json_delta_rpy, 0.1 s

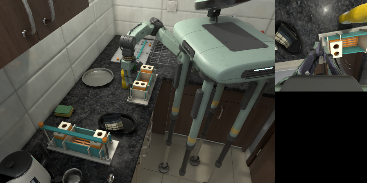R 218 420 183, 0 0 -100, 79 -62 0, 10. Base. Camera -719 579 907, 74 -17 -65, -22 -98 0

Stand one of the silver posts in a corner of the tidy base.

{"arm": {"position": {"x": -0.1, "y": 0.0, "z": -1.4}, "grip": 0.07}}
